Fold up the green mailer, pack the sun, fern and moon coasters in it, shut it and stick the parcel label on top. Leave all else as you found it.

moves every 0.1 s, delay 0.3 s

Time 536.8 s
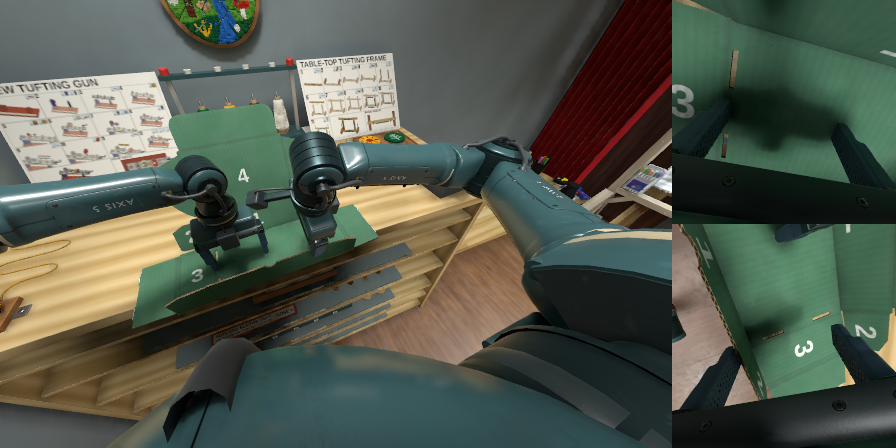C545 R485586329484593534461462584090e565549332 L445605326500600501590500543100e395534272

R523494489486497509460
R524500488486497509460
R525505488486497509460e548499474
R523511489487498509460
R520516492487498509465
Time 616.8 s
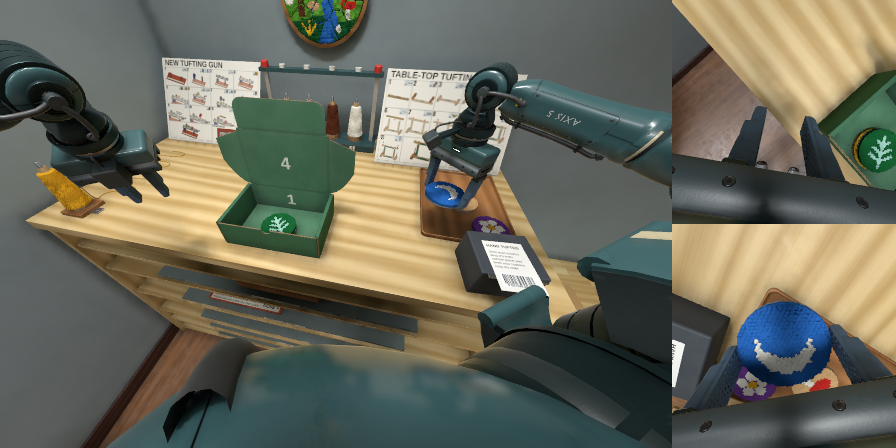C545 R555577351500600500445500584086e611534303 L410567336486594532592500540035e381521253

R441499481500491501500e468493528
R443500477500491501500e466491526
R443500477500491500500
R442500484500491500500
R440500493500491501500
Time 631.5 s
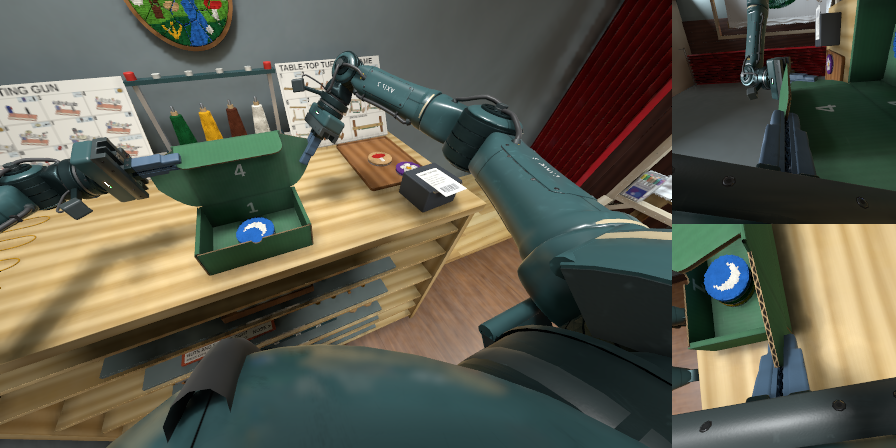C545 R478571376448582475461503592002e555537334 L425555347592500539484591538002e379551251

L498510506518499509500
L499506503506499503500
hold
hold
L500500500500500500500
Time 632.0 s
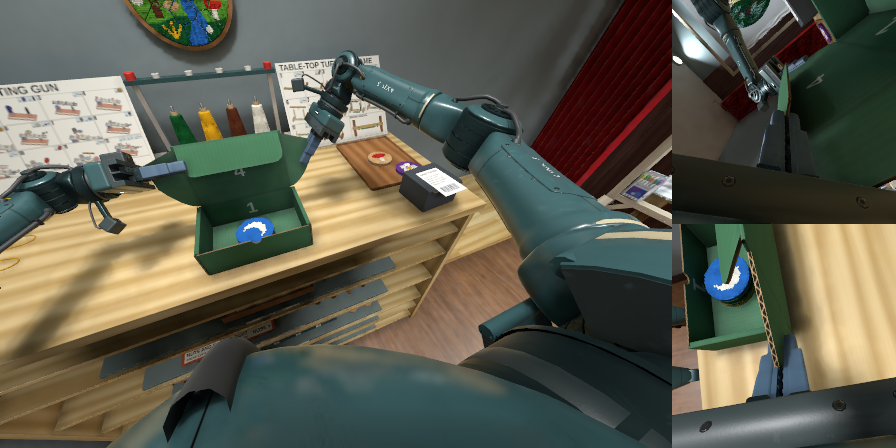C545 R478571376448582475460503592002e555537334 L424559350592499539469559574002e382555254

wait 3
L500501501500500500528
hold
hold
L500501500
hold
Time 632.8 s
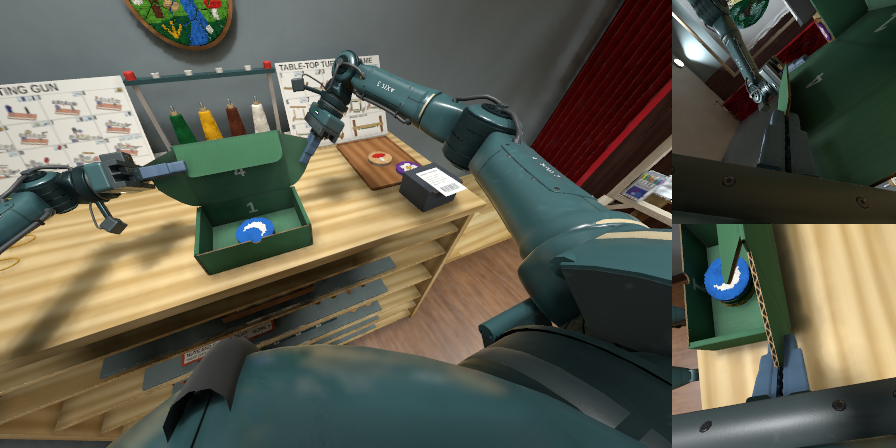C545 R478571376448582475460503592002e554537334 L424559350592499539469559574009e382555254

hold
L494502498498500500500
L479505491493500498500
L469506486492500498505
L474504485496500501500
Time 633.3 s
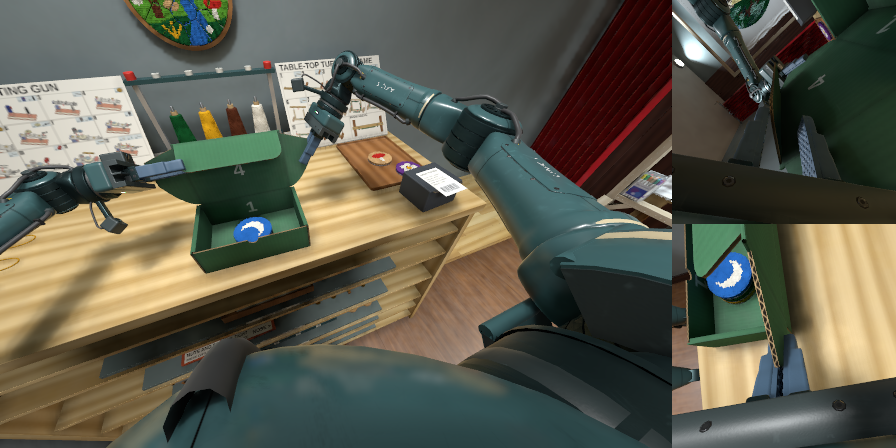C545 R478571376448582475460503592002e554537334 L424559350592499539469559574030e382555253

L484500488501502508500
L489499489504505517500
R500500500501500500500 L488499490507506524500
R501500498503500501500 L487500490508507526500
R502500497505500502500 L487500489508507526500
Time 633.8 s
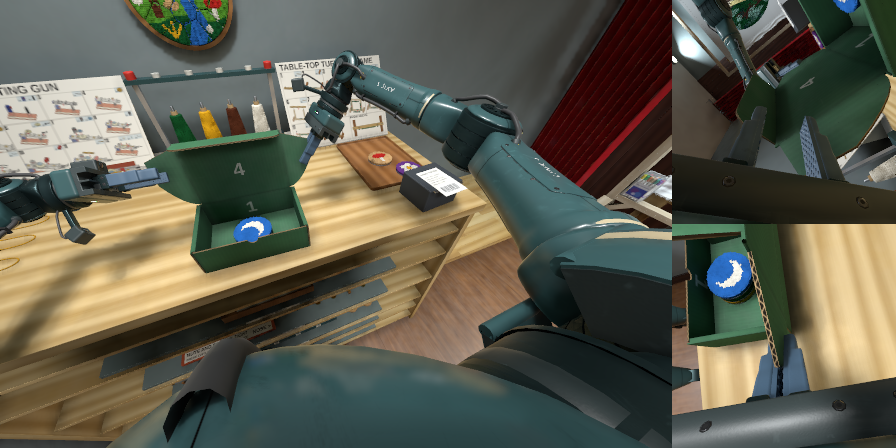C545 R478571376448582475460503592002e555537334 L412561343592507538466562571035e378551249

R502500497505500502500 L487501489507507527500
R502500497505500502500 L487500490507507527500
R502500497506500503500 L487498492507507526500
R501500497505500503500 L487496495508507526500
L488494501508507526500e501475499
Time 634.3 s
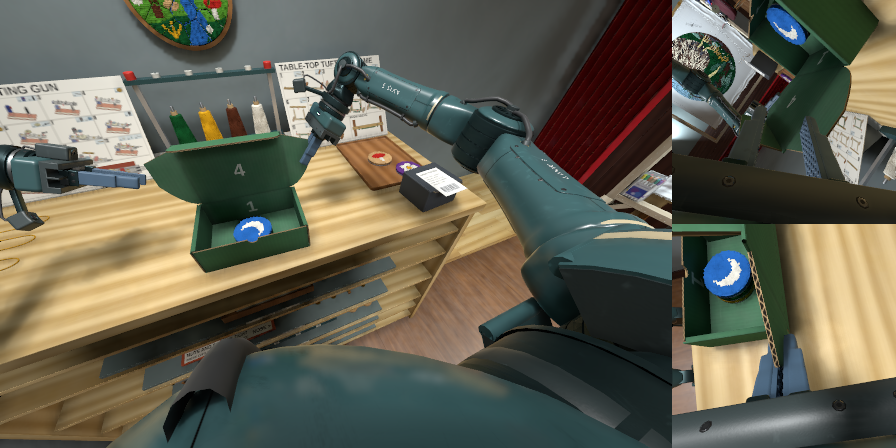C545 R478571375446582480460496592002e561538333 L405561338584546530453532583035e376539248

R500500500 L490493507507507525500
L494495512507506523500
L498499513505504519500
L502502511503502510500
L503503507501501503500
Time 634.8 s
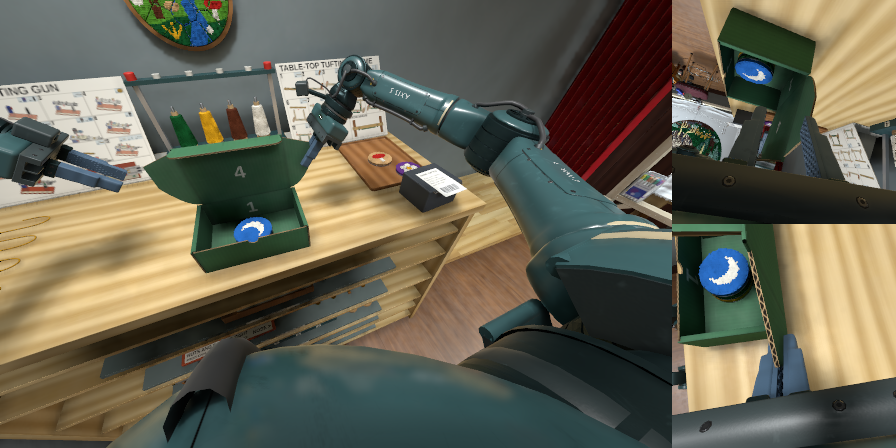C545 R479571374444582485460490591002e564539333 L399559338559575529458498591035e377528249

L502503503
hold
hold
hold
hold
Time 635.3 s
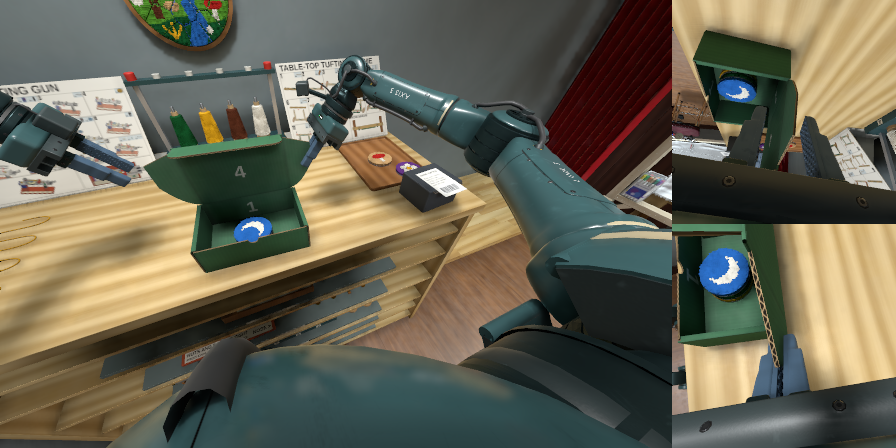C545 R479571374444582485460490591002e564539333 L400559342550581530462489592035e379527251

hold
L500499499
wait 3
L504510508500501500496
L508520515500502500500
L512525516499503500496
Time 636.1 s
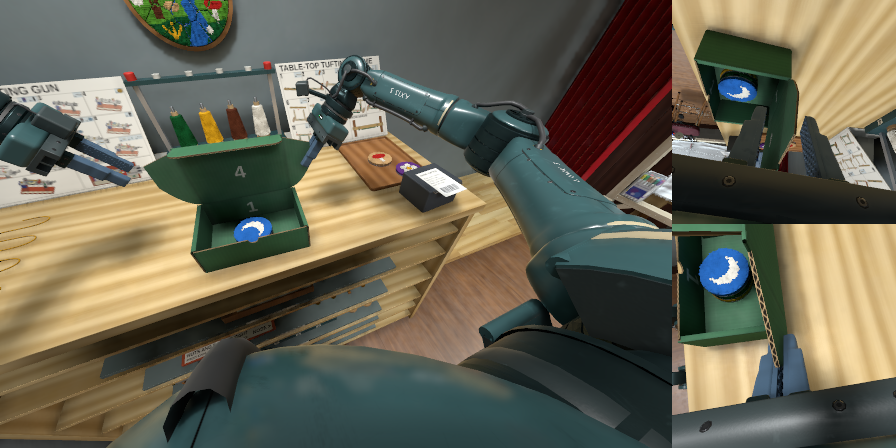C545 R479571374444582485460490591002e564539333 L400559341550581530462489592035e379527251

L513524513499503500496
L512520509500502500500
L510516506500502500496
L505508502
L502503501500500500496
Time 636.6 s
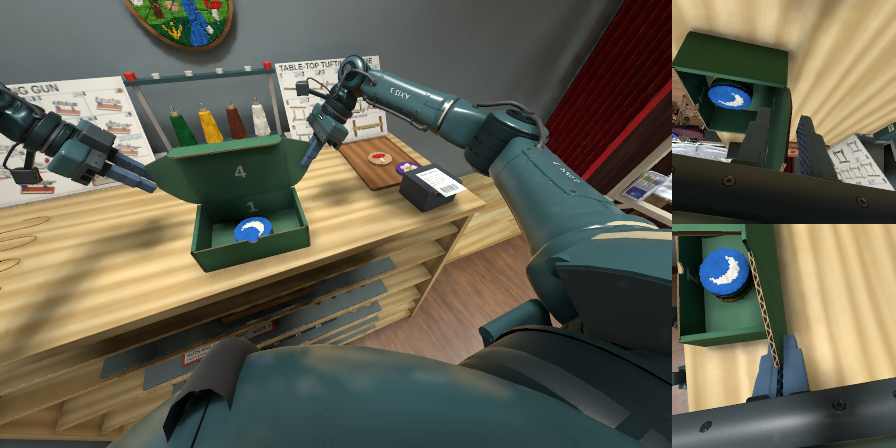C545 R479571374444582485460490591002e564539333 L405570348551582527466490593027e383531258

hold
L500500500500500500496
hold
L500500500500500500496
hold
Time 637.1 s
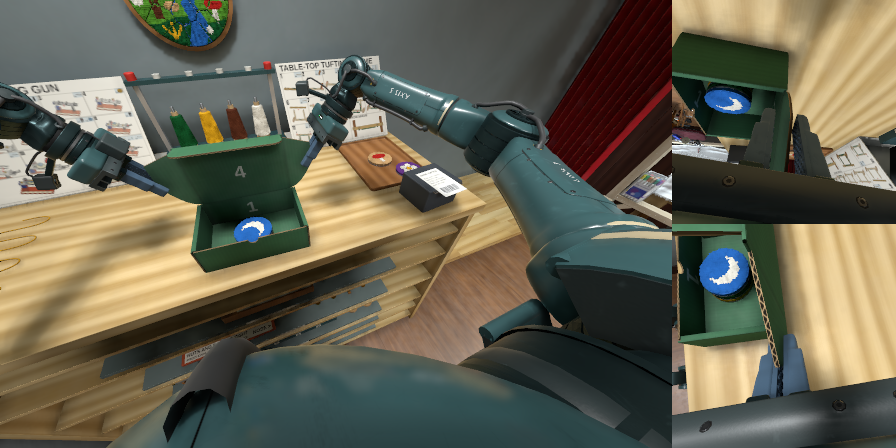C545 R479571374444582485460490591002e564539333 L407573349551582527467490594015e384532259

L500500500500500500497
hold
L500500500500500500497
hold
R500500499500502501500 L500500500500498500500
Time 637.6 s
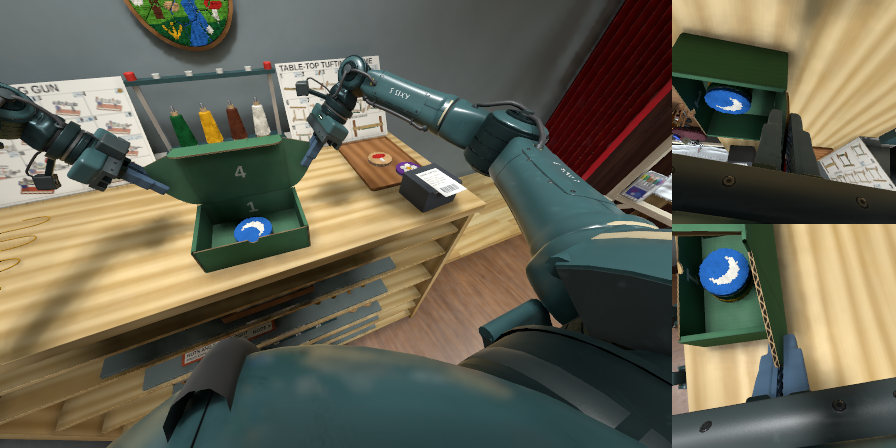C545 R479571374444582485460490591002e564539333 L407573349551582527467490594006e384533259

R502502495499513501500 L502500496501488499500
R503504490498524501500 L504501492501478498500
R503504487498530502500 L506501490501472497500
R502504487498530502500 L507501491500471497500
R501505488497529501500 L507502492500471497500e489487476
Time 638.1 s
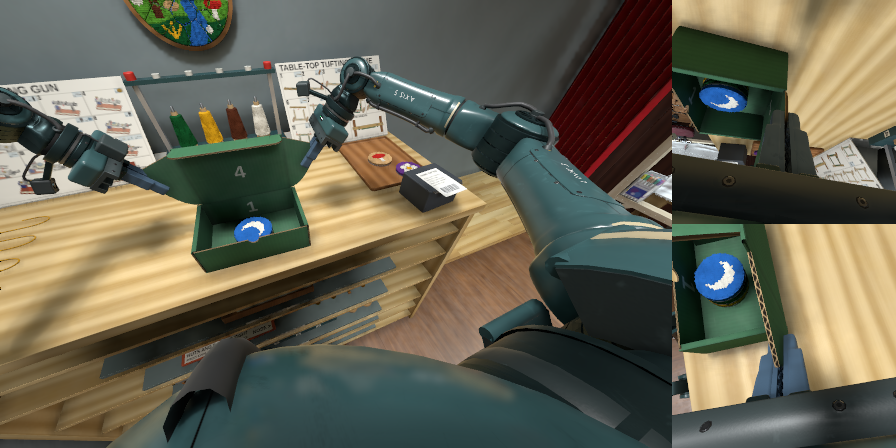C545 R479571372441581495478490597002e571539331 L407573347547581535452490587002e379532253

R499505489497529501500 L508502493500470497500
R498505489497529501500 L509502494500470497500
R497505489497529501500 L509502496500470497500
R496505489496529501500 L509502497500470497500
R495505489496529501500 L510501498499470497500
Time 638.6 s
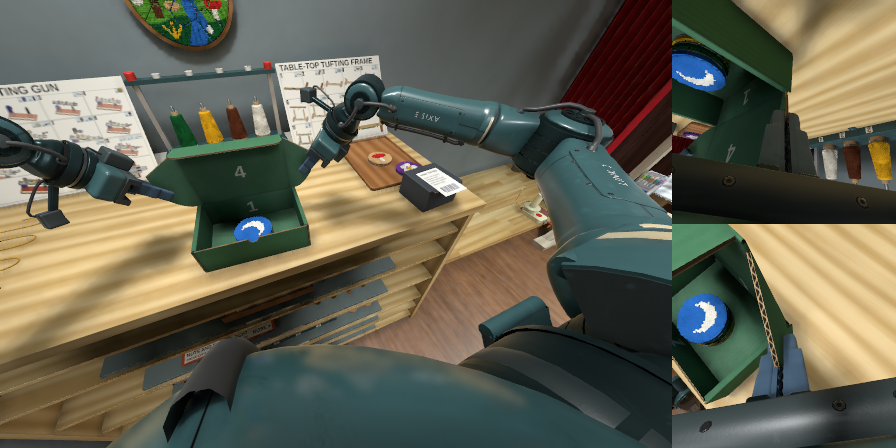C545 R479571366442578526532492595002e581536328 L412573343527578557414493550002e373526241

R493506490496529501500 L510501499499471497500
R492506491496529501500 L510502500500471497500
R491506492496529501500 L510502501500470498500
R490506492496529501500e462496509 L509501503499470497500
R489506493496530501500e459496508 L509501504499470497500
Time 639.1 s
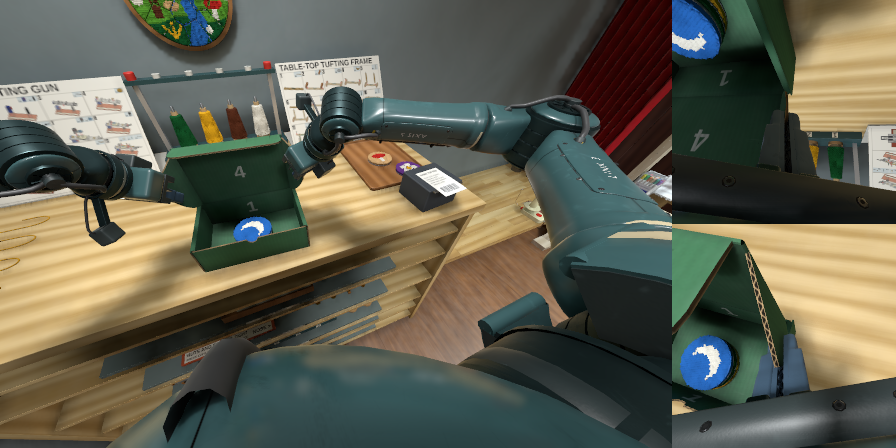C545 R476571362460576551576496565002e572534331 L417573341498577564400497501002e377519245

R490507494497528501500e459497505 L508502504501472498500
R495510494503517503500 L506505499506482501500e513499516
R500512493509506505500 L503508495512493503500e502503503
R503514493512501505500 L501509493514499505500
R503515493513501505500 L501510493514500505500
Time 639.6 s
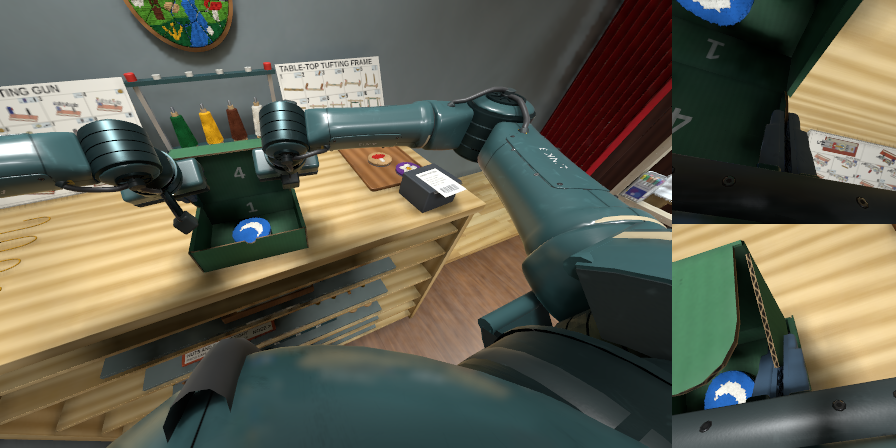C545 R471571358483573566597501524002e554532334 L423573342471574560411501455002e386516258

R504516494513501505500 L501510493514499506500
R504516494512501505500 L502511494514499506500
R504516495512501505500 L502511495514499506500
R502516495512501505500e490499501 L503511496513500505500e507510510
R502515495510500505500e479473500 L504511497511500504500e524476520
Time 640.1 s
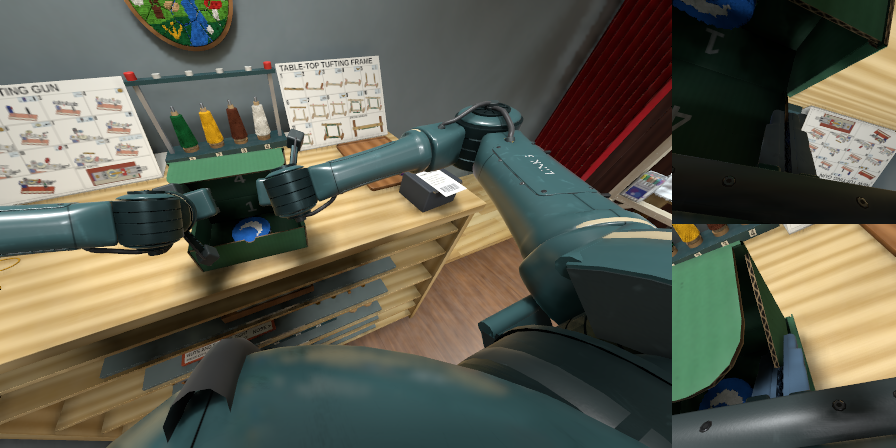C545 R472576355477550583597504525002e555538334 L424578339464551578411505455002e384523258

R501514496508500504500e468457498 L504510498509500504500e547447530
R502511498506500503500e468461495 L501506499506500504500e554447528
R502508499e482479496 L499503500502500502500e534470515
Re496493499 Le512488504
hold
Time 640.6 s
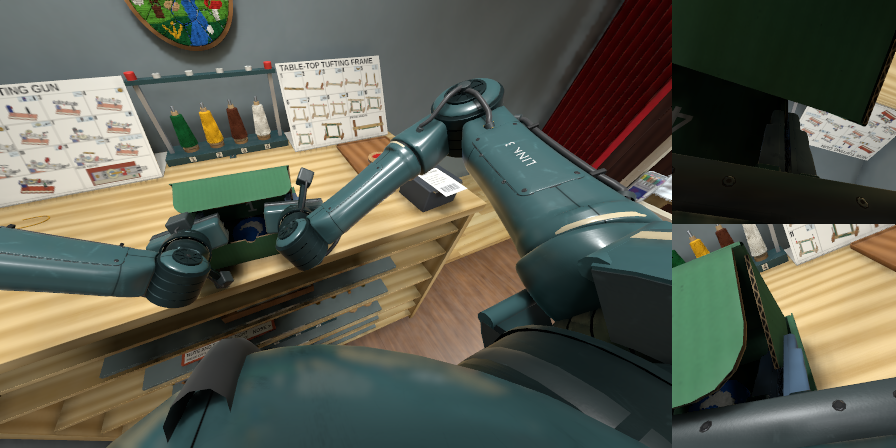C545 R473581353474528592596507525002e543526333 L425582337461529587410508457002e399511269

R501505500498500500500
hold
hold
L499501501499499500516
hold
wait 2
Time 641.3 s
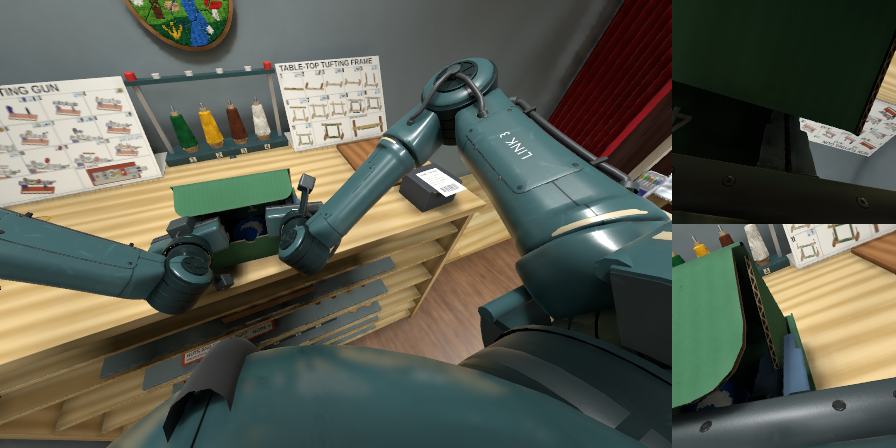C545 R473581353473528592596507526002e541524333 L425583336461528588410508457003e402509270

L502499498
L505496490e493503496
L508495480e489506494
L511498472e492505497
L508500472496502501500e495496495
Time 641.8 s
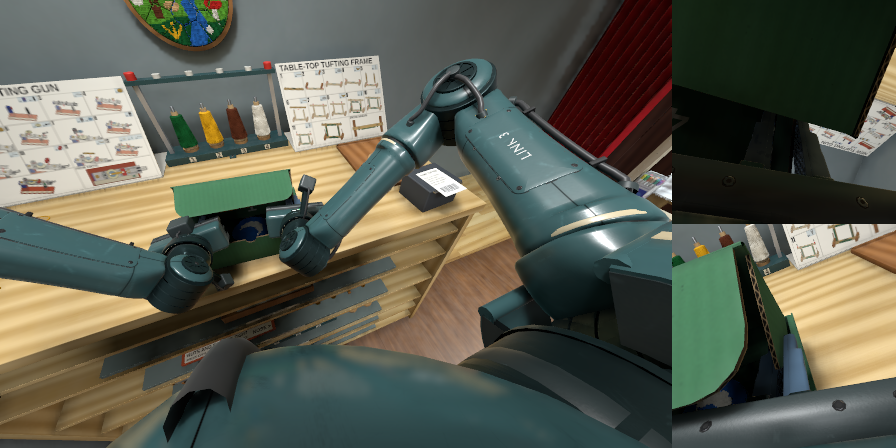C545 R473581353473527592596507526002e541524333 L425583336460529587410508456018e401509270

L500500479486505502500e486485481
L491500486477507503500e474482466
L489500489474509504500e470485459
L489501489474510504500e474490461
L490501489473510503500e480493466
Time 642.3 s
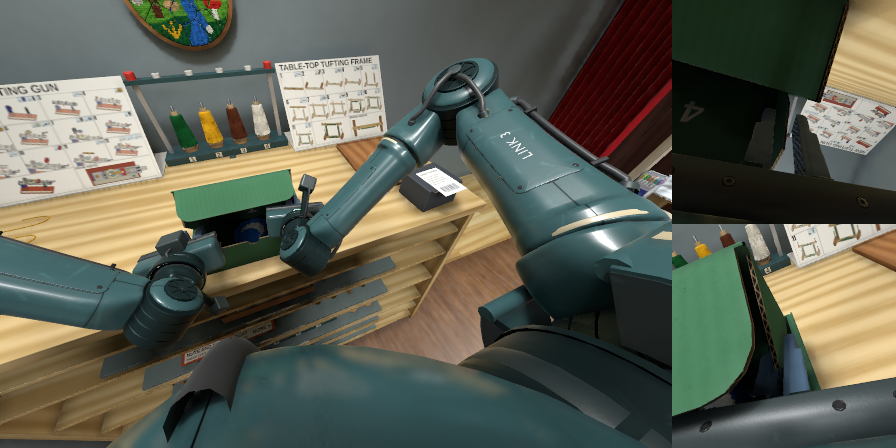C545 R473581352472528592596508526002e541524333 L427581323464540584408500460018e394506261

L489500490473509503500e484495472
L490500489474509504500e487499479
L491495491476512504536e488504482
L494482498480519503500e488505480
L495471504483524503500e491498480
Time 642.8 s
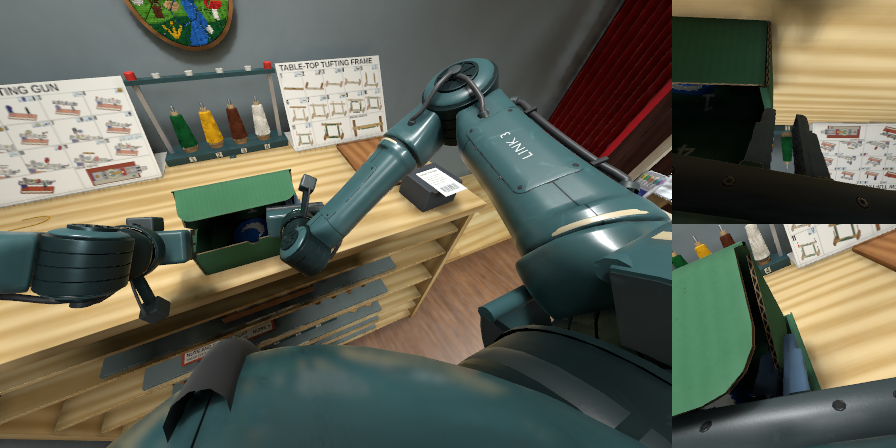C545 R473581352473528592596508526002e542524333 L422581318473573562404480481018e384502245

L496467506485526503500
L497467506485527502500
L497466505485527502500
L498467506486527502500
L502468509486527503500
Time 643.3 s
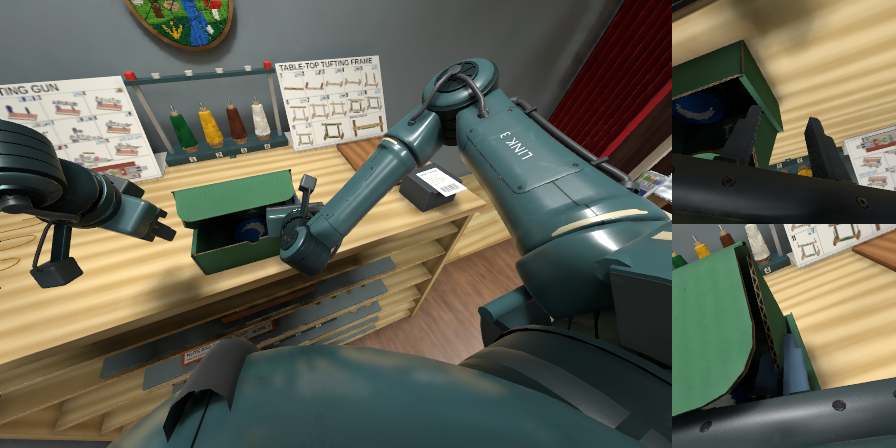C545 R473581352473528592596508526002e542524333 L418569318487589543407475525053e380501237

L508473512486527503500
L518481516486526503500
L524490518486526502500
L528497519486526502500
L529502519488523502500
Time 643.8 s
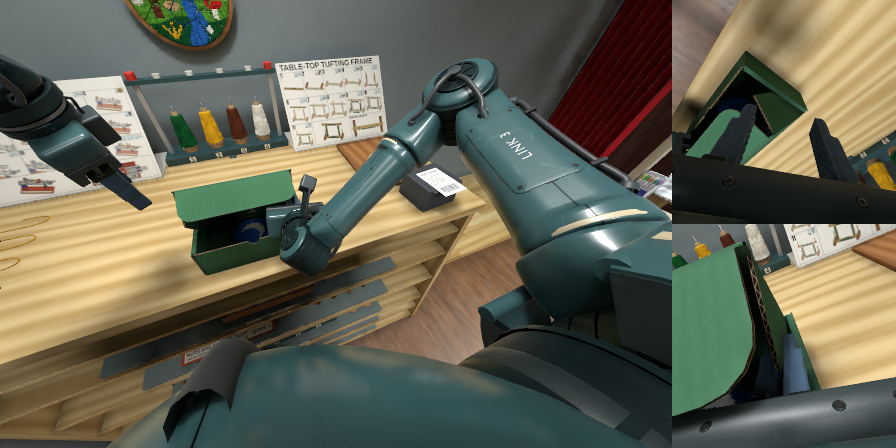C545 R473581352473528592596508526002e542524333 L420552323499598522431484571054e387499246

L530503519492517502500e534501534
L525509516495510501500
L513522509
L503530503
L498524502
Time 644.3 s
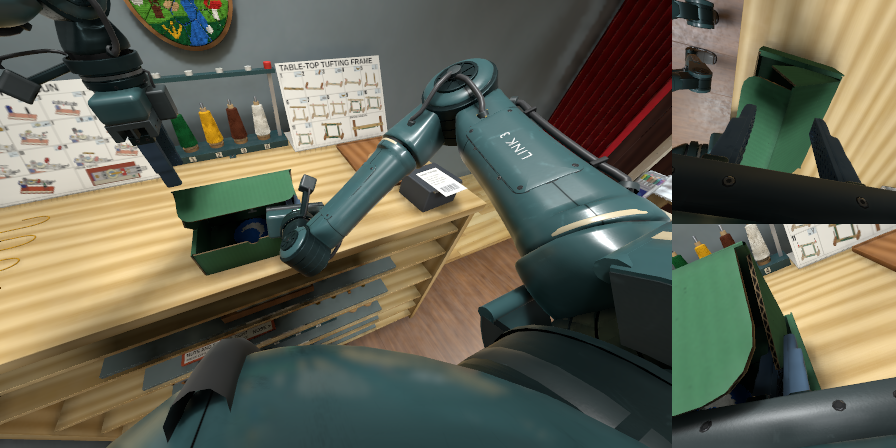C545 R473581352473528592596508526002e541524333 L435551332500600501464499593054e403500265

L499515502
L499512503
L499510502
hold
R501503501 L500504501
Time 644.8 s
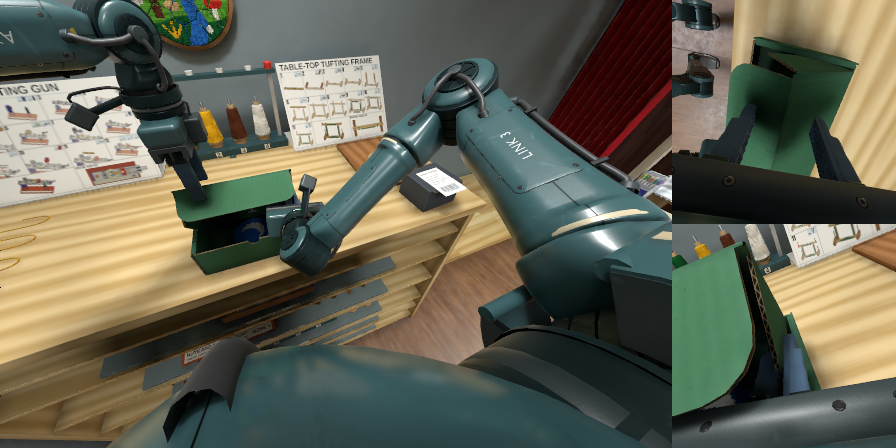C545 R473581352473528592596508526002e542524333 L437562334500600500465500594054e402504268

hold
hold
R501502501498501499516
hold
R500501501
hold
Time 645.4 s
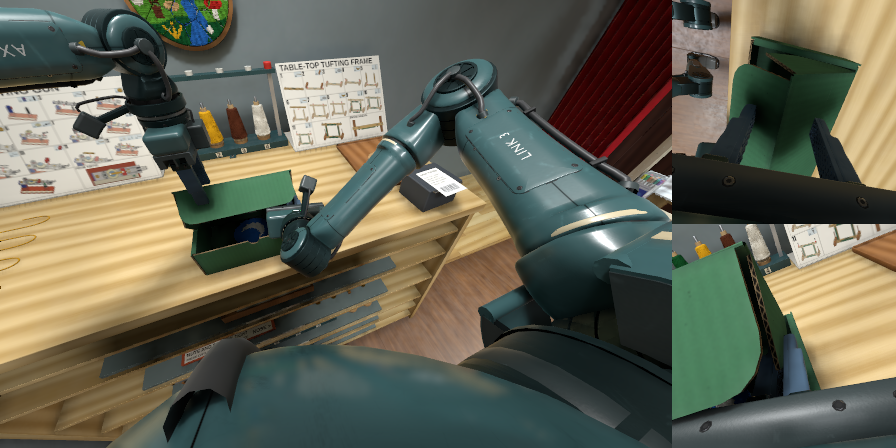C545 R473582352472527592596508526002e541525333 L437564334501600500465501594054e402505268

R500498497
R503496489
R506494479 L500502500
R510496471e494500499 L500502497
R514500470496500499500e499499500 L500502495
